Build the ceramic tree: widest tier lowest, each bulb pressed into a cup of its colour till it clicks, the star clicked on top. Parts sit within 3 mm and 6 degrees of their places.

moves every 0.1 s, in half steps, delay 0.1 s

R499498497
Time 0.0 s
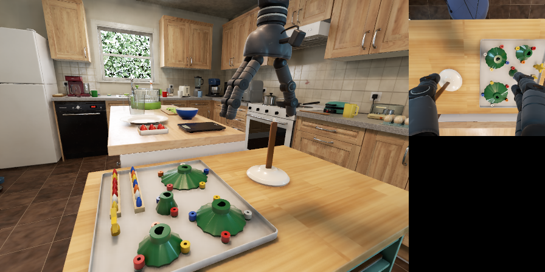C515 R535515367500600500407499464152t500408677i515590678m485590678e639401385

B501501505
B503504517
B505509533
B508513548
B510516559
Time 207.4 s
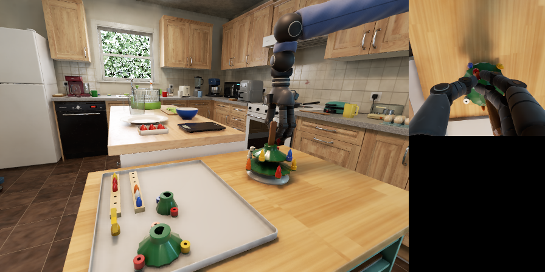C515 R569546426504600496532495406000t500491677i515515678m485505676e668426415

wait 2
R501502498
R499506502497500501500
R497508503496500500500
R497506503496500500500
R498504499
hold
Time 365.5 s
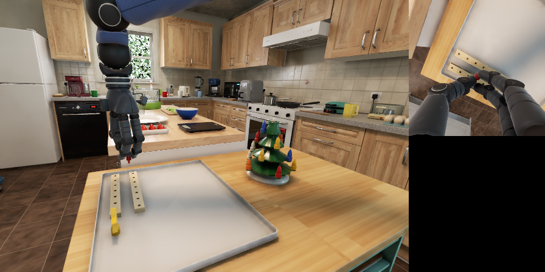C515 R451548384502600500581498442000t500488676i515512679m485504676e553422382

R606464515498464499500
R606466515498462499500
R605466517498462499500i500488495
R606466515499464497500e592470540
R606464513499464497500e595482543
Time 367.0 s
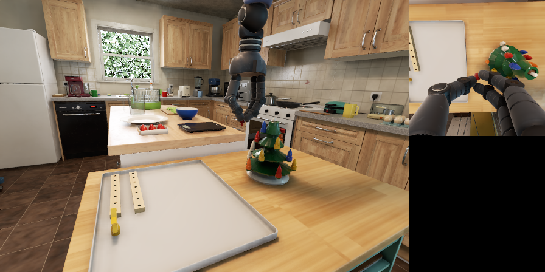C515 R537521398499600500591501541000t500488676i515512679m485503676e640398405

R604466519498464499500e611496491
R605472522499462497500
R601476526501462498500
R584492537501468498500
R567508543499474497500e563522499
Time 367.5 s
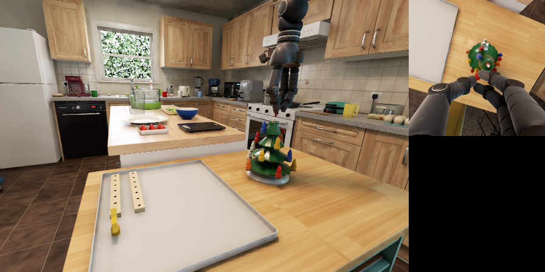C515 R564516406498600500572501569000t500488676i515512679m485503676e670400403

R541520537499484497500
R523524524501490498500
R511526511
R502524501e501530515
R499518497e502536518
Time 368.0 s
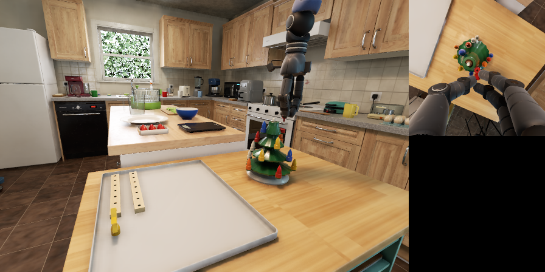C515 R570522412499600499566501575000t500488676i515512679m485503676e675406405

R501512496e502532516
Re503520510
hold
hold
R499496497
hold
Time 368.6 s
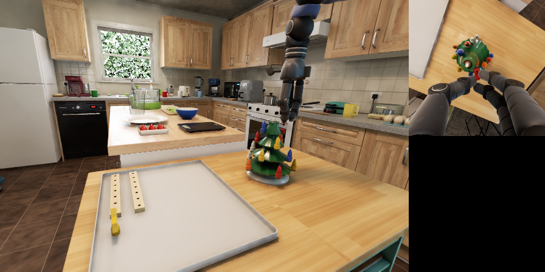C515 R570524412499600499566501575000t500488676i515512679m485503676e675409407

hold
hold
R498502495504500500500
R496506494508500497500
R494508493510500497500
R495508496510500497500
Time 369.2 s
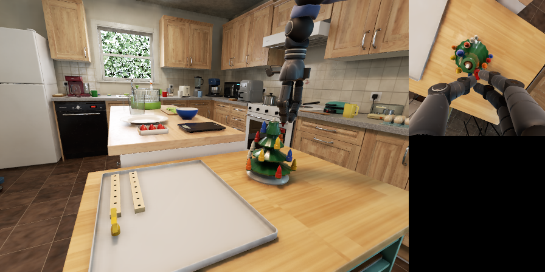C515 R569526412501600504566497575000t500488676i515512679m485503676e672409407

R498504495
hold
R501500496
R503504497i500487495
R501504496
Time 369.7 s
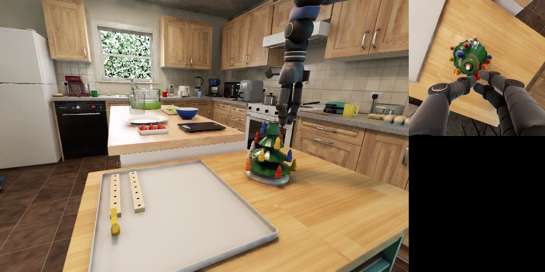C515 R569528412501600506566495575000t500488676i515512679m485503676e671409407

R500502496
hold
hold
hold
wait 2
R501496498
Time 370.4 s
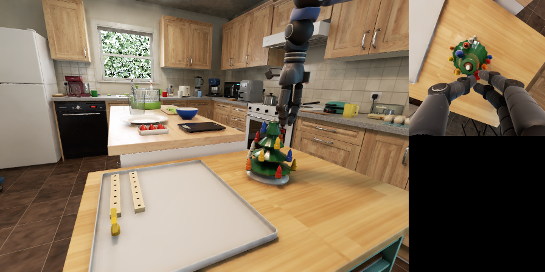C515 R569528412501600506566495575000t500488676i515512679m485503676e671409408

R501490498
R504488495
R507488494
R509490493
R507490494
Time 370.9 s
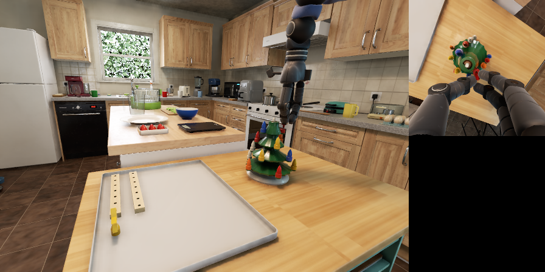C515 R571526411501600506566495575000t500488676i515512679m485503676e673409407

R504494495
hold
hold
R499496497
hold
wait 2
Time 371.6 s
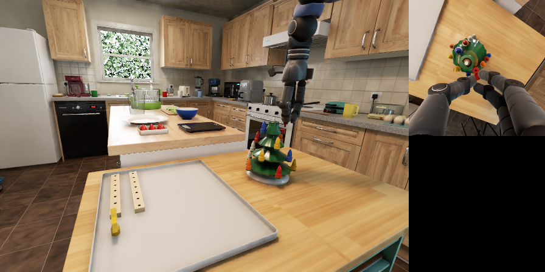C515 R571526411501600506566495575000t500488676i515512679m485503676e673408407

R496498499
R492500499
R489502500
R491502501
hold
R499498497
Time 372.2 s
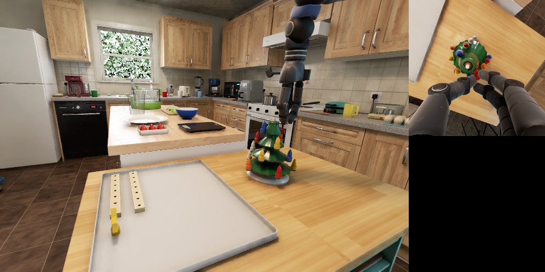C515 R569527412502600506566495575000t500488676i515512679m485503676e671409407

hold
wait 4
R500498496
R500502494502500501500
R502502494
R501502496503500499500
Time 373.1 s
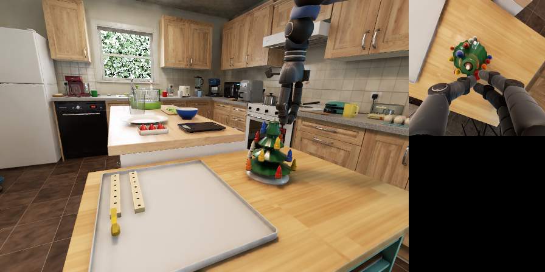C515 R569527412501600506566494575000t500488676i515512679m485503676e671409408

R501502496
R500502496502500501500
hold
hold
Rt500507497i500486494
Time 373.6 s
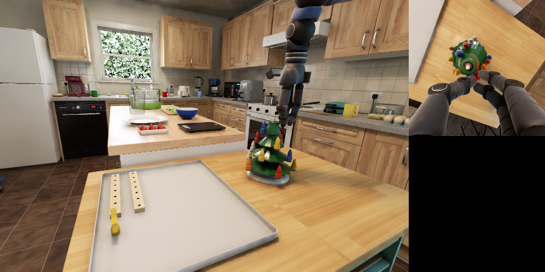C515 R569528411501600508566493575000t500488676i515512679m485503676e671409408

R499500497
hold
hold
R499502497t500510496i500485493m500497498e498500499
R499506497t500516493i500480491m500492496
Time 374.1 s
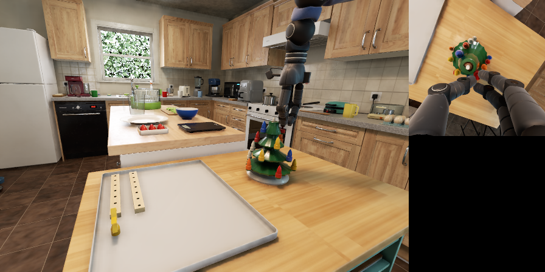C515 R569528412501600508566493575000t500488676i515512679m485503676e671409407

R500510496t500519491i500478489m500490495
R501514496
R501520496i500477489
R501524496
R501528496t500520490i500480492
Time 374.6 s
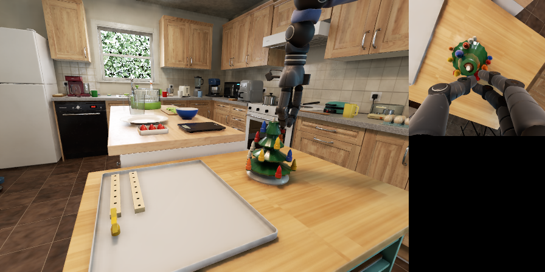C515 R569530411501600508566493575000t500490676i515512678m485500675e670409408

R503530497
R503528497
R501520496t500514494i500484495m500494497
R501514498t500505498i500494498m500498499
R503508499t500499500i500500501m500501500
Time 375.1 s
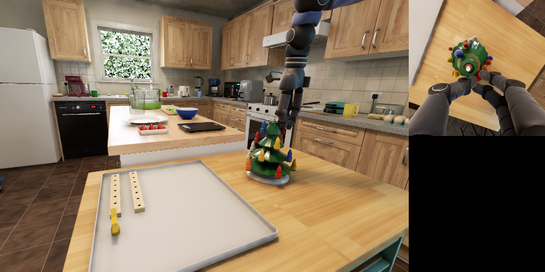C515 R569531411500600509566493575000t500491675i515514678m485501675e670410408

R503500499t500498500i500501500m500502500
R501494498t500497500i500503500m500503500
R501492498t500496500i500504500m500504500
Rt500491501i500507500m500514502
Rt500491502m500514503
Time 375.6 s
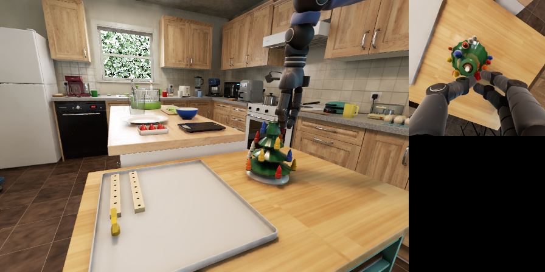C515 R569531412501600508566494575003t500486675i515517678m485504675e671410408

Rt500495501i500501500m500512503
hold
Rm500503501
Rm500502500
hold
Rm500501500
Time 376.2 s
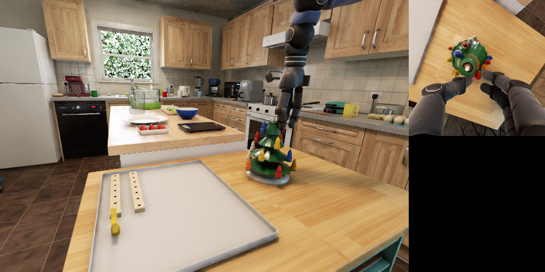C515 R569531412501600508566494575017t500479676i515520678m485519678e671410408

hold
R499496497
R499486497
R498474495t500498500i500502500m500502500
R494458487e500478489
R484450475500502500500m500502500
R462470449500506500500
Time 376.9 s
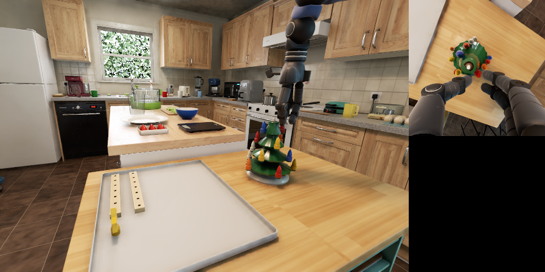C515 R568524410501600508566494575021t500478676i515521678m485521678e670405406

R443502426499508497500
R427520422499508497500e405486508
R421522428498510499500e400488504
R416520435499510502500e400494504
R414520439499510502500e396500503
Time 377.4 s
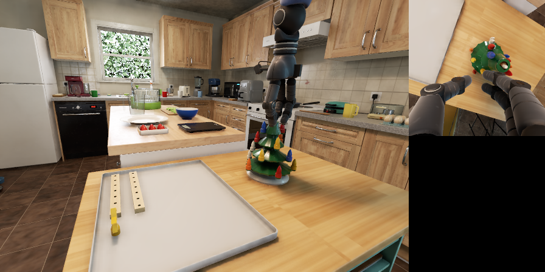C515 R551526393503600507572493569021t500477676i515521678m485521678e644400406

R409518441499508502500e393504499
R408520445497508501500e393508495
R407520447497510501500
R408520445499510502500
R408520445499510502500
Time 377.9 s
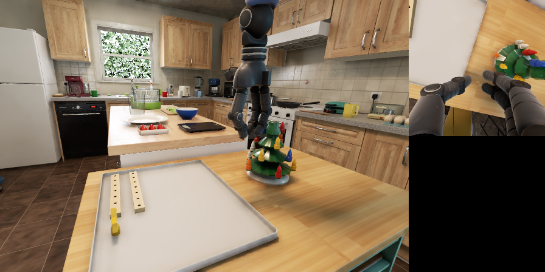C515 R526532378504600506578493563021t500477676i515521678m485521678e613401404

R409520447499510502500e398518480
R409520447500508500500e400518476
R408520445499508502500e401522472
R408522445499510502500
R409520447499510502500
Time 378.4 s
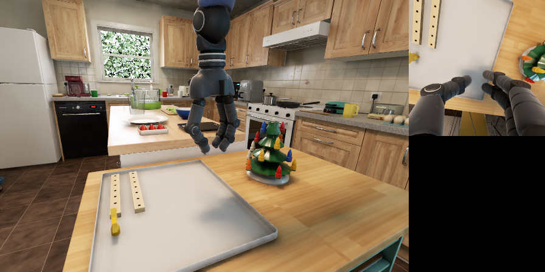C515 R501538364505600505583493556021t500477676i515521678m485521678e585406396

R409520447499510502500
R408520445499510502500
R408520445500508500500e412530457
R407520447500508500500e412530451
R411520448499510502500e418532451
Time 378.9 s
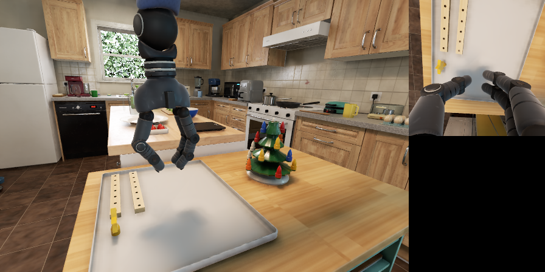C515 R476545350506600504587493548021t500477676i515521678m485521678e560413384

R418520451499508502500
R432518461499506502500
R448516469501506503500
R464516477
R475516482499502502500
